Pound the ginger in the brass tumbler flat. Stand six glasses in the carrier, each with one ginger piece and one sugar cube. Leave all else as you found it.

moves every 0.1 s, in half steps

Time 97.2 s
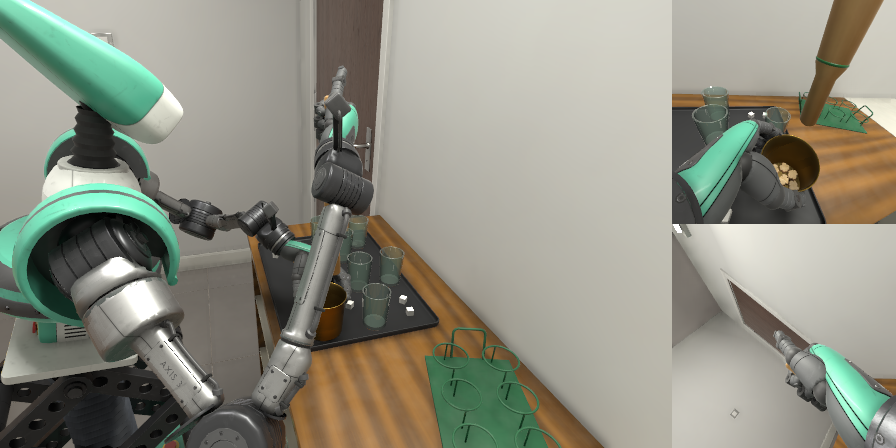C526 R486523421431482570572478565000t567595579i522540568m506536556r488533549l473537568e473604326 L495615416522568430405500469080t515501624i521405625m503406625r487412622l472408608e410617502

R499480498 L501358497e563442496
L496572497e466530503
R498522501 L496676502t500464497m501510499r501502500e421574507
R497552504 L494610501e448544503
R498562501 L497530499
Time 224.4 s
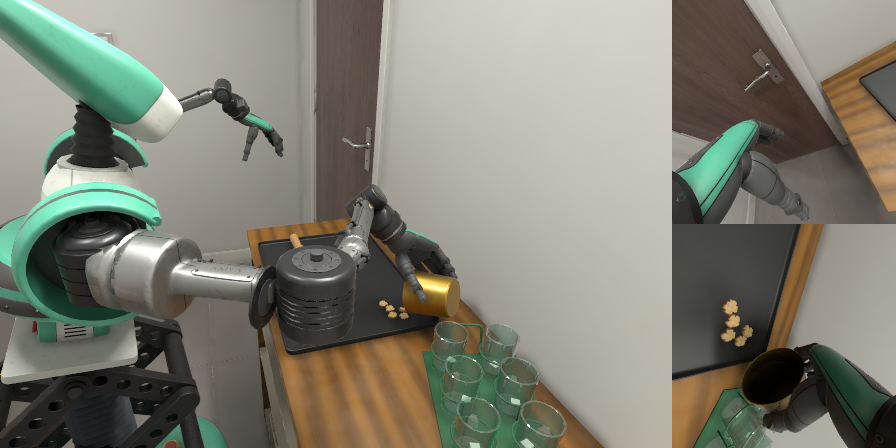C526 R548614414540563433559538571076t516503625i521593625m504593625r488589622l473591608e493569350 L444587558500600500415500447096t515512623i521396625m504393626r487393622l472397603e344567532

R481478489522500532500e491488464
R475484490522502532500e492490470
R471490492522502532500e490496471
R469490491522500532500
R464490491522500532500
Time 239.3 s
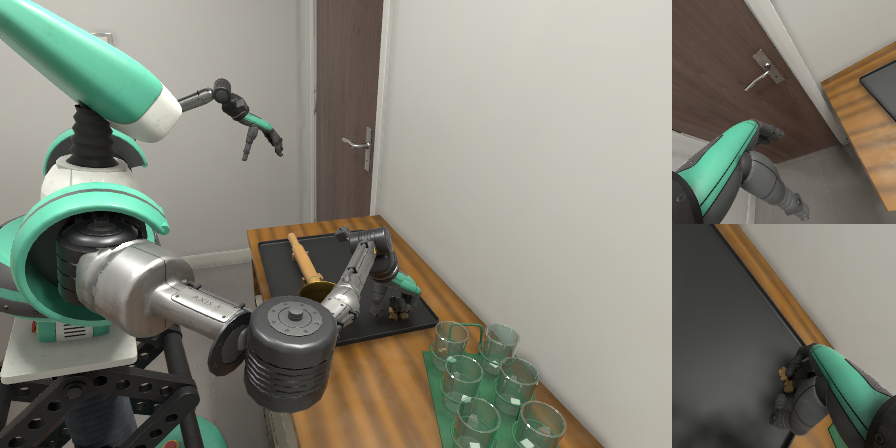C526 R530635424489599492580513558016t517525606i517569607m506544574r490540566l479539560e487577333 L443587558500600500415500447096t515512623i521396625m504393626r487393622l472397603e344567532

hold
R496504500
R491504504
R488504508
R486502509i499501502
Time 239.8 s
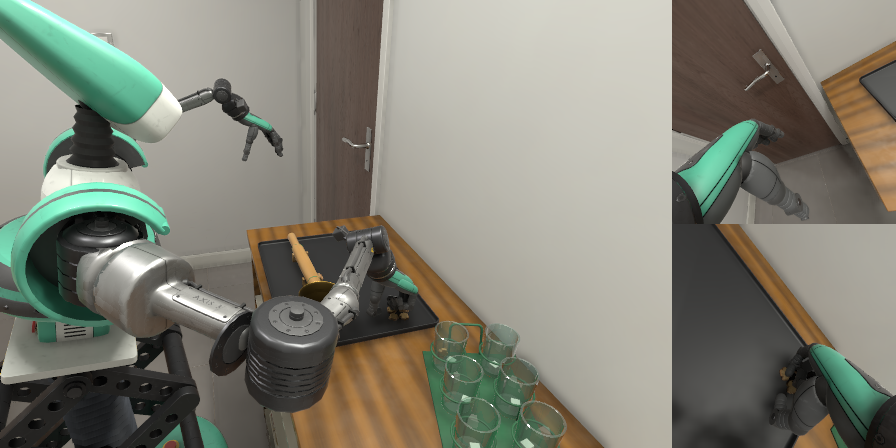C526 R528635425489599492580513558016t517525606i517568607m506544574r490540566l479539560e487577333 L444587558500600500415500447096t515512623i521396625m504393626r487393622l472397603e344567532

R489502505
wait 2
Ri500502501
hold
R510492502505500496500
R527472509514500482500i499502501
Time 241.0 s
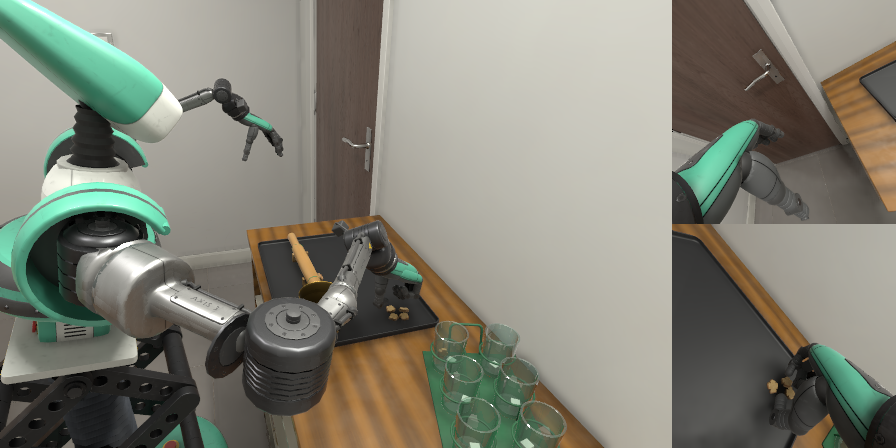C526 R533630427499600500581501559017t517525606i517569608m506544574r490540566l479539560e486576332 L444587558500600500415500447096t515512623i521396625m504393626r487393622l472397603e344567532

R502518504
R502536508501500497500
R501540506
R501532502t500502500i500497500
R500522500t500505500i500495500
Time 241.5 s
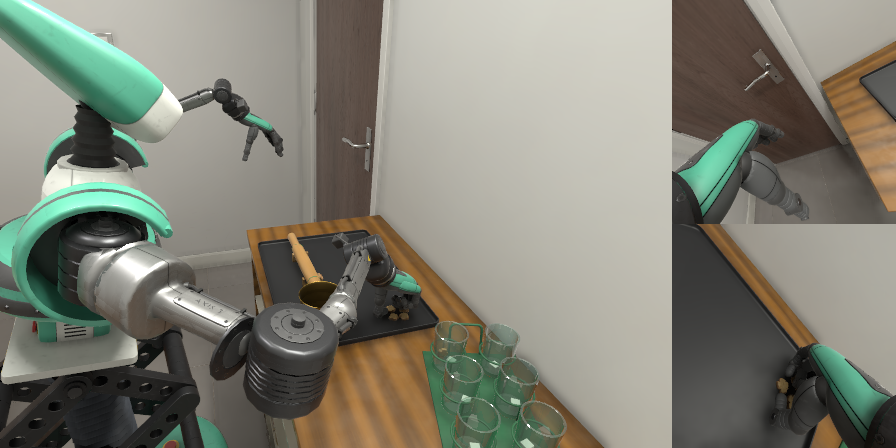C526 R533638429501600500581499559015t517526606i517568607m506544574r490540566l479539560e487579333 L444587558500600500415500447096t515512623i521396625m504393626r487393622l472397603e344567532

Ri500495500
R497508499i500495500
Ri500496500
Rt500501500i500498500
Rt500499500r500500499l500500499
Rt501502499i501497499m500500497r500500497l500500498
Rl501500497
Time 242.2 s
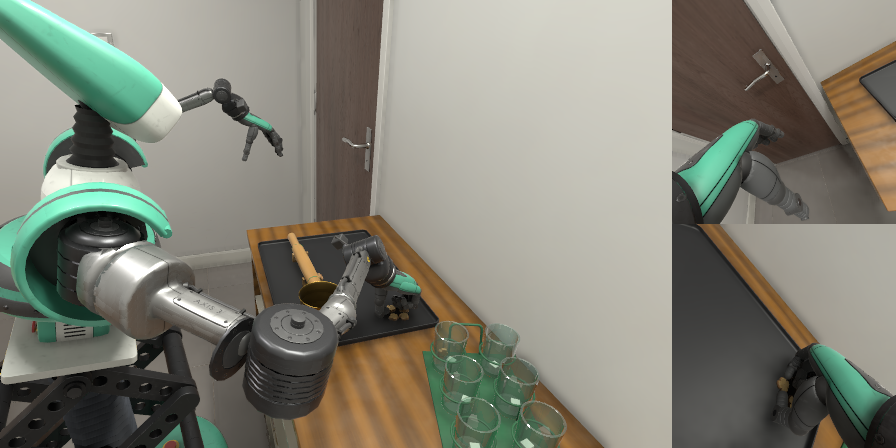C526 R533638429501600500581499559009t517529606i518563607m506543573r490540565l479539559e487579333 L444587558500600500415500447096t515512623i521396625m504393626r487393622l472397603e344567532

R500502496t501503499i501496499m500500497r500500497
R516472479499502503500m500500497r500500497l501500497
R536440460
R555428444500504500500t499503499i500495499m500500497r500500497l500500498e489468472
R563440434500504500500m500500497r500500497l500500498e486474471
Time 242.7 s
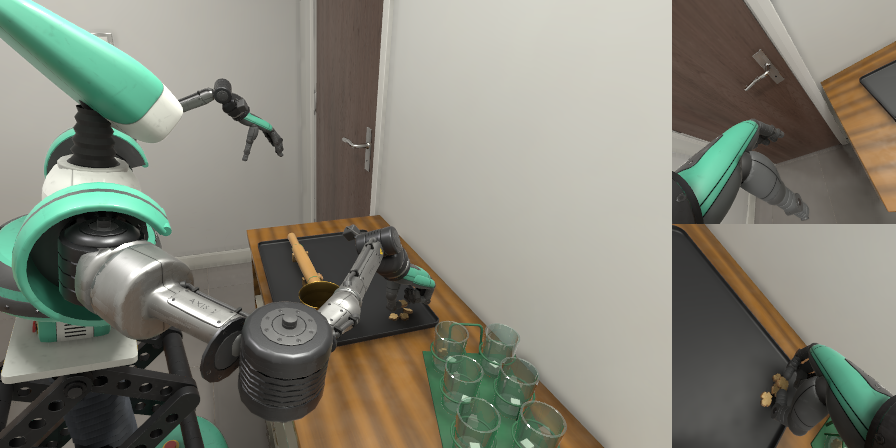C526 R540629422500600500582500557007t518531606i518562607m506544568r491539561l479539555e485576329 L444587558500600500415500447096t515512623i521396625m504393626r487393622l472397603e344567532

R569450426500506500500t499501499i500497499m500500497r500501498l500501498e489478477
R572458425500506500500t500500499m500501499l500501499
R575458426m500500501r499502500l500501500
R573458426500504500500r499501501l500501501
R572460425499506498500t500501500l500500501
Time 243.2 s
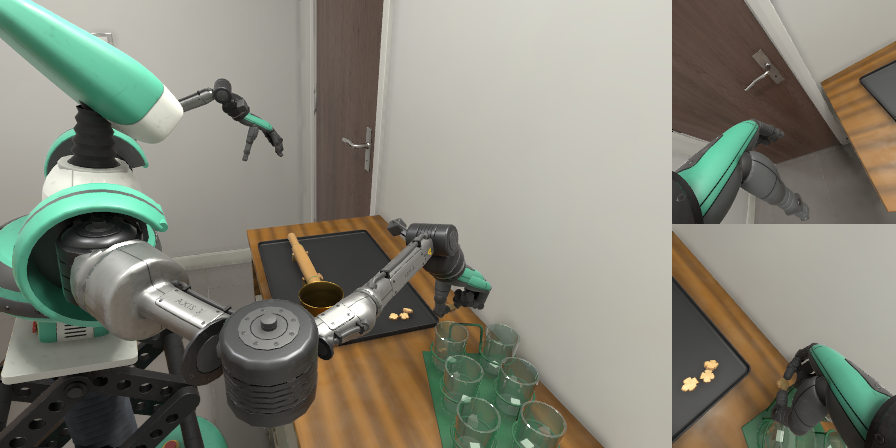C526 R559617402500600501584500554008t517530606i518562608m506544567r490541559l479540554e483572325 L444587558500600500415500447096t515512623i521396625m504393626r487393622l472397603e344567532

R572466425499506498500t500502500
R570486428498506501500t500503499i501496499r500501500
R561506437l500500499
R537522462t500501500i500499500r500500499l500500499
R514524487t500499500i500501500r500499500l500501500
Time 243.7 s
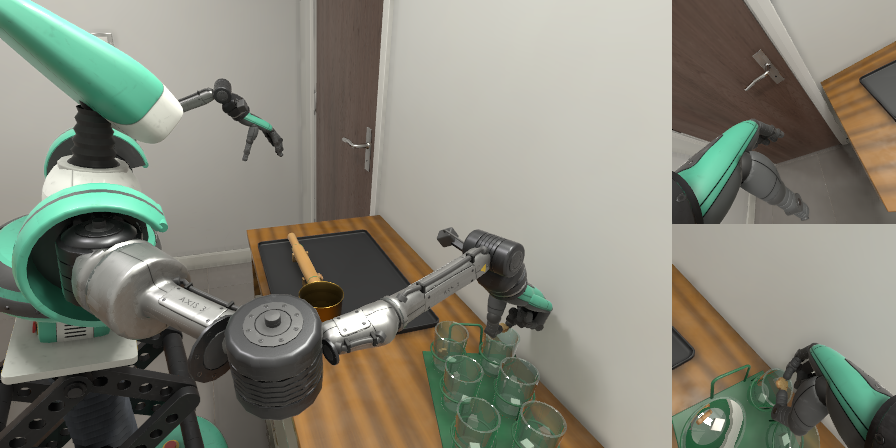C526 R575615386499600500586501550008t517530607i518562608m506544567r490542559l478540554e484572327 L444587558500600500415500447096t515512623i521396625m504393626r487393622l472397603e344567532

R500516500t500498500i500502500l500500501
R498508501t500497499i500502499
Rt500497499i500502499
Rt500498500i499503500m500500501r500500501
Rm500500504r500500503l501499502
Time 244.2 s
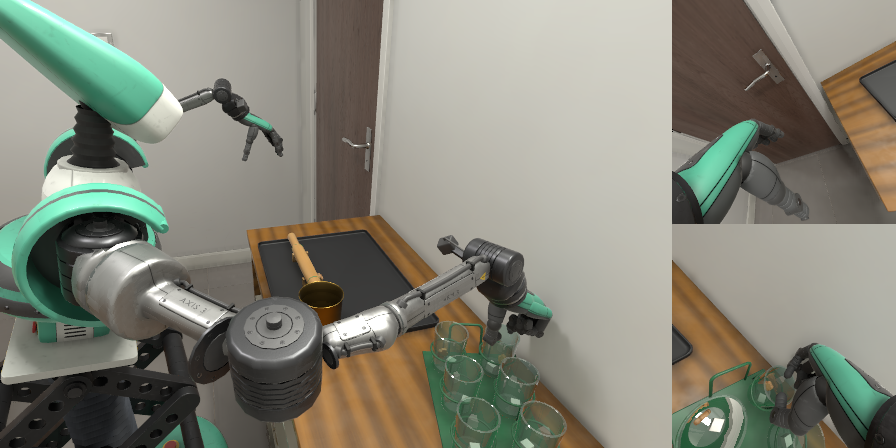C526 R575617386500600500586500550013t517527606i518566607m506544567r490541560l478540554e484573327 L444587558500600500415500447096t515512623i521396625m504393626r487393622l472397603e344567532

Rm500500505r500500504l501498503
Ri500501500m500500504r500500504
Rr500500502l500500502
R493492508502508499500m500500502r500500502
R480478523502520499500l500500501e497486495
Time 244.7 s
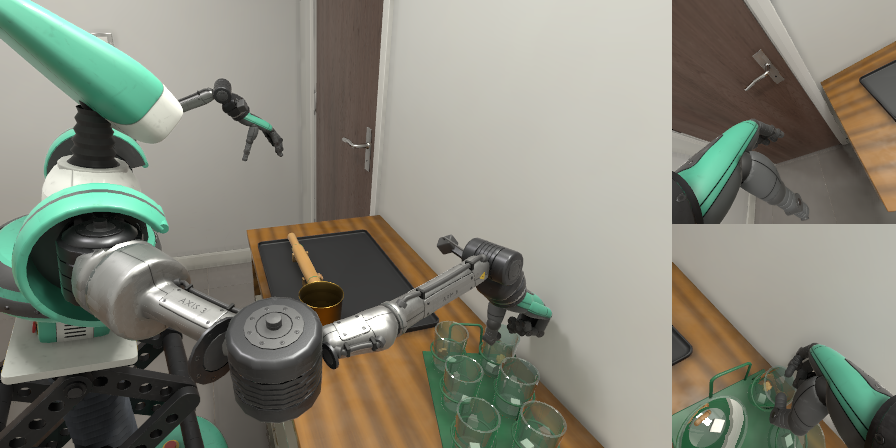C526 R574617386500600500587500549014t517526606i517567608m506543573r490540565l478539558e484573327 L444587558500600500415500447096t515512623i521396625m504393626r487393622l472397603e344567532

R467474534500530500500t500498500i500502500l501500501e498482496
R462486541498536501500m500500501r500500501
R462502541498538501500i500501500
R463508543500538500500l500500501
R463510543502538499500
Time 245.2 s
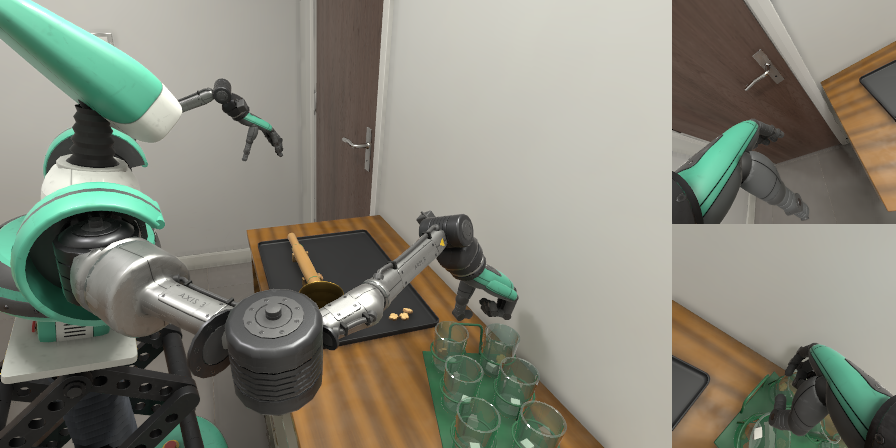C526 R566614395500600500597500523017t518525606i517569608m506543574r490540566l479539559e484570328 L444587558500600500415500447096t515512623i521396625m504393626r487393622l472397603e344567532

R461512543500538500500
R463512543500538500500
R464512544500536500500
R463512543500536500500
R463512543500538500500e520498546
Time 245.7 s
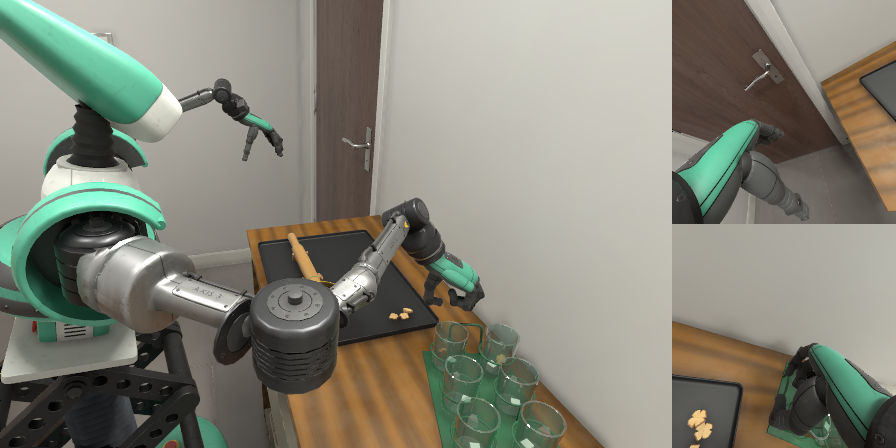C526 R555618407500600500599500486017t518524606i517569608m506543574r490540566l479539560e489572336 L444587558500600500415500447096t515512623i521396625m504393626r487393622l472397603e344567532

R461514543500538500500
R461514543500538500500
R463518543500536500500
R463520543500536500500
R464528540500536500500
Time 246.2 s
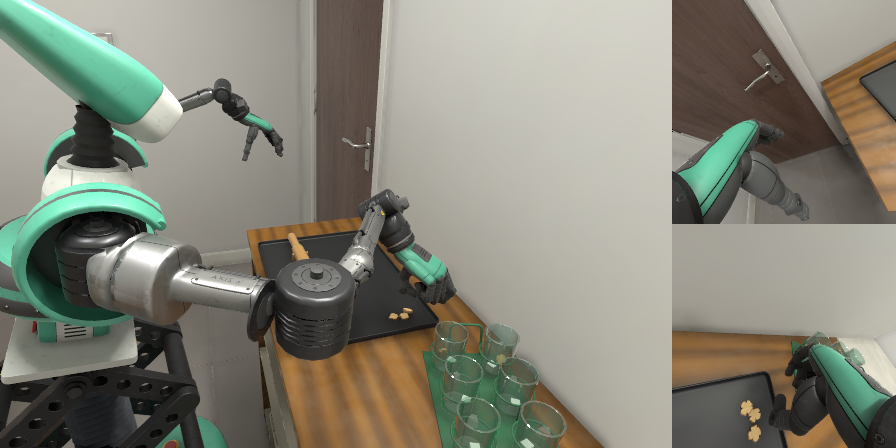C526 R546622418501600500590499456017t518524606i517569608m506543574r490540566l479539560e493574350 L444587558500600500415500447096t515512623i521396625m504393626r487393622l472397603e344567532

R466544539500534500500
R474542528498526501500
R487522515
R497504504501504502500
hold
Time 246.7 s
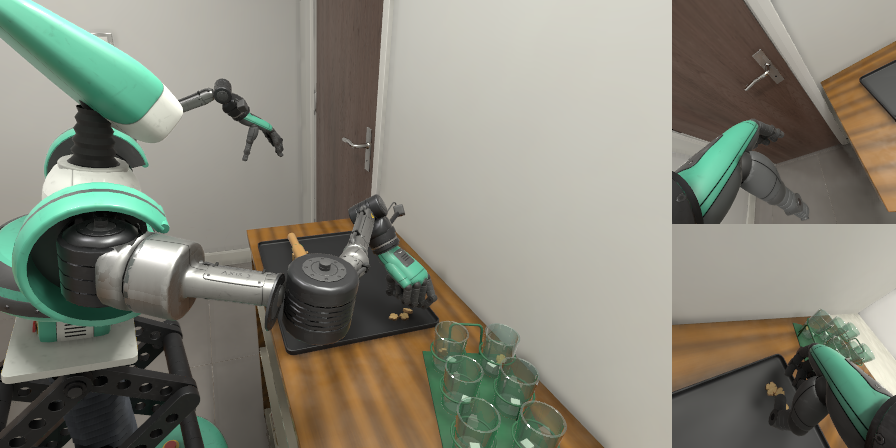C526 R540630425500600500578500438017t518524606i517569608m506543574r490540566l479539560e494578360 L444587558500600500415500447096t515512623i521396625m504393626r487393622l472397603e344567532

hold
R503518501e501500502
R504536505e500506504
R502540504
R501530502t500503500i500497500
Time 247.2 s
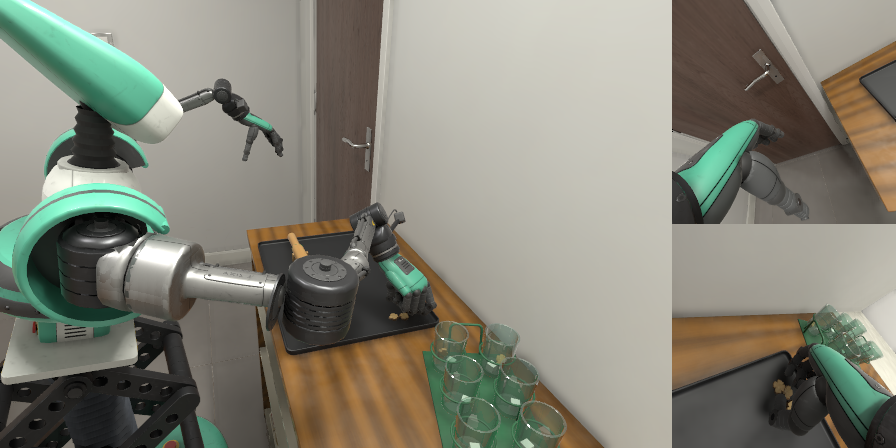C526 R541635426500600500578500438017t518524606i517569608m506543574r490540566l479539560e494579361 L444587558500600500415500447096t515512623i521396625m504393626r487393622l472397603e344568532

R499518498t500505500i500495500
R499508498i500495500
R500502500t500503500i501495500
R500502500i501495500
Ri500498500
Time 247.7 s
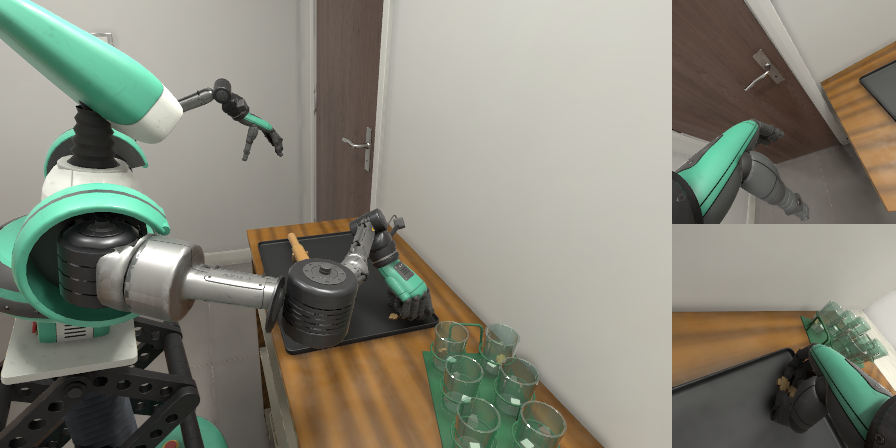C526 R541638425500600500578500437009t517529607i518563608m506543574r490540566l479539560e494580361 L444587558500600500415500447096t515512623i521396625m504393626r487393622l472397603e344567532

Rt500500499i500499499m500500499r500500499l500500499
Rt500502498i500497498m500500497r500500497l501500497
hold
R499494498t500503499i500496499m500500497r500500497l501501497
R501460493t500501500i500497500m500500497r500500497l500500497
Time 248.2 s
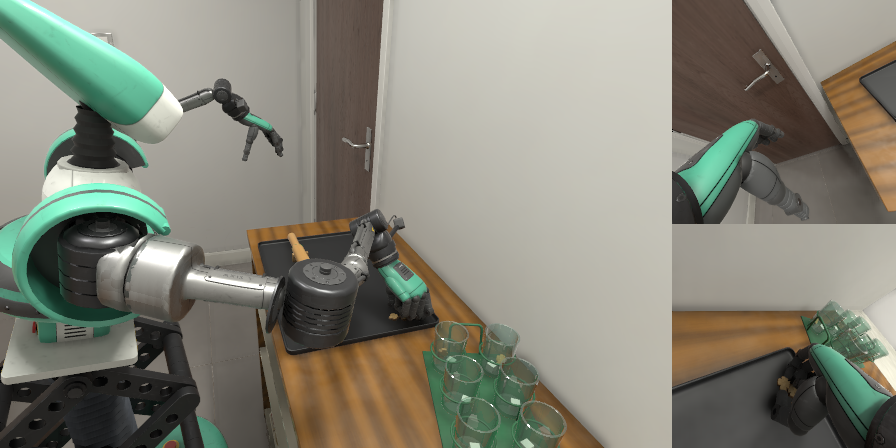C526 R541638425500600500578500438008t518530605i518562607m506543571r490540563l479539557e494580361 L444587558500600500415500447096t515512623i521396625m504393626r487393622l472397603e344568532

R504422480500498500500i500498500m500500497r500500497l500500498
R508410458m500500497r500501498l500501499
R511422437500498500500m500500499e493464441
R514442420500496500500e487470428
R518458409500496500500e480478418
